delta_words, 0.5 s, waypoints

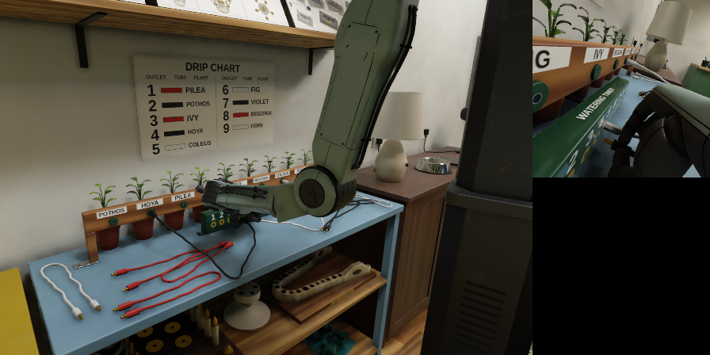R -66 461 1038, -5 90 44, 72 -28 64, 0, tips 22 42 128, 25 68 130, 8 54 75, -14 52 67. Base. Camera 1263, 0 28 96, 100 -1 0

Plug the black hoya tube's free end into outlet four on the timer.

R right 0 tipaway 0t503508497i501492496m500500501r500501500 B500500500
